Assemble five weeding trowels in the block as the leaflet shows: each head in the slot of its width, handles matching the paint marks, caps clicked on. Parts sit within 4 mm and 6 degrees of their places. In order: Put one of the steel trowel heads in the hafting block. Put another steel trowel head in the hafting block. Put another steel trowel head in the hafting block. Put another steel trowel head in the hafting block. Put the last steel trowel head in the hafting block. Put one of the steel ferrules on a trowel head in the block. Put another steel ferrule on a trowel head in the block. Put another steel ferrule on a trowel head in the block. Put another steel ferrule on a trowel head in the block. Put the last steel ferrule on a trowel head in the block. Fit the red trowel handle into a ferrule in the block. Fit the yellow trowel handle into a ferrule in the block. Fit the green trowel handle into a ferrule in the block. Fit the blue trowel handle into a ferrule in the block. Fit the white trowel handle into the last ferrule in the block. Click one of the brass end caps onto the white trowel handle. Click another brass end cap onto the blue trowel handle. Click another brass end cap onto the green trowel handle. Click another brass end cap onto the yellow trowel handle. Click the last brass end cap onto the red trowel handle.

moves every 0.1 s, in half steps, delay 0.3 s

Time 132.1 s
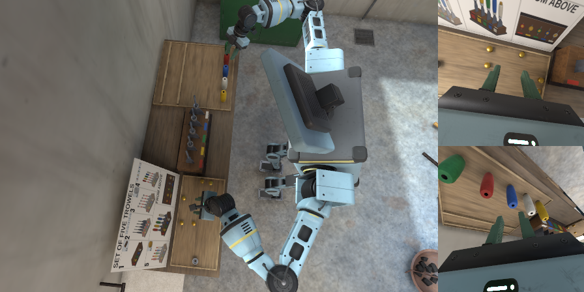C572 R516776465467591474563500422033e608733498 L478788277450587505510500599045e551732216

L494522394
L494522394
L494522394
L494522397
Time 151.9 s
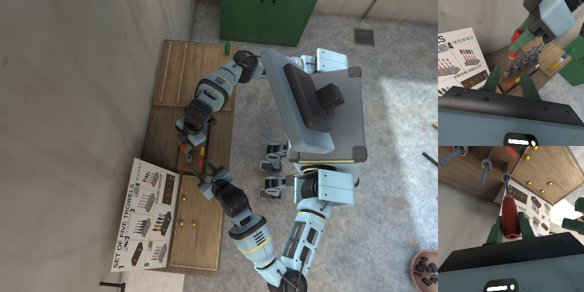C572 R467738332467591474563501422031e526715406 L484733311446553566577500563042e555727215

R500514500
R500512500
R500508500
hold
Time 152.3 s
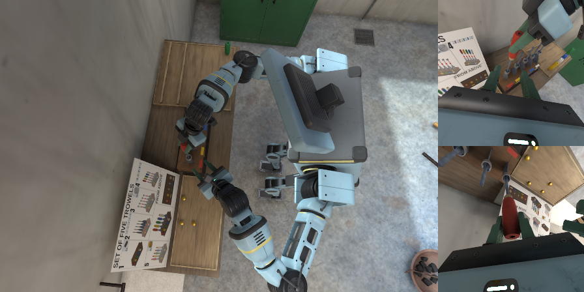C572 R467739332467591474563501422031e525715406 L484733311446553566577500563042e555727215

hold
hold
R500524500
R500550500
R500566500e493530516
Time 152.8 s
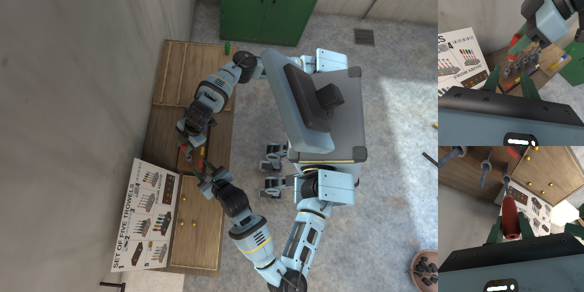C572 R467741332467591474563501422031e525716407 L484733311446553566577500563042e555727215

R500568500
R501560499
R500548500
R500536500
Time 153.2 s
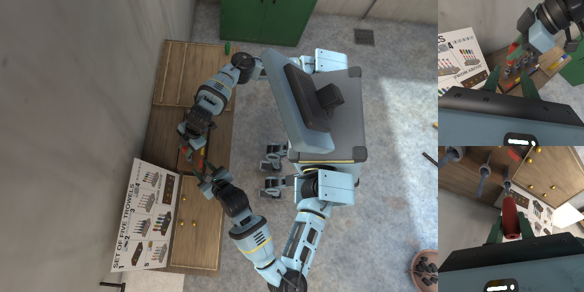C572 R467750332467591474563501422031e524721409 L484733311446553566577500563042e555727215

R500528500
R501524499
R501524499
R500516500
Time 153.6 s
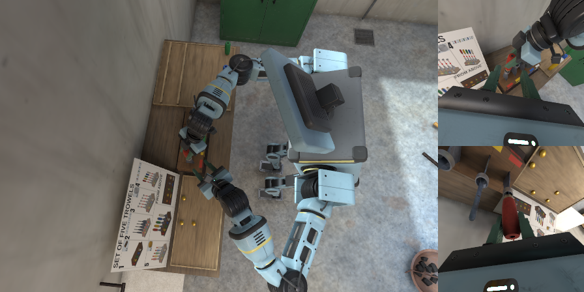C572 R467761332467591474563501422031e523727411 L484733311446553566577500563042e555727215

hold
hold
hold
R500500500500500500525
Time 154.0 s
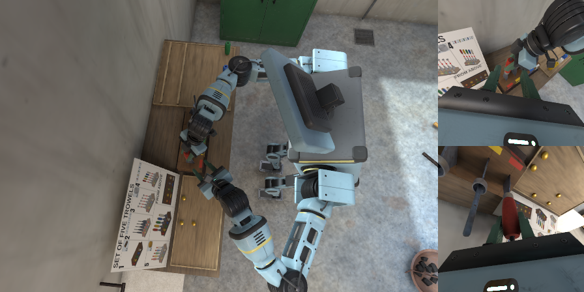C572 R467766331467591474563501422031e523730411 L484733311446553566577500563042e555727215

hold
hold
hold
hold
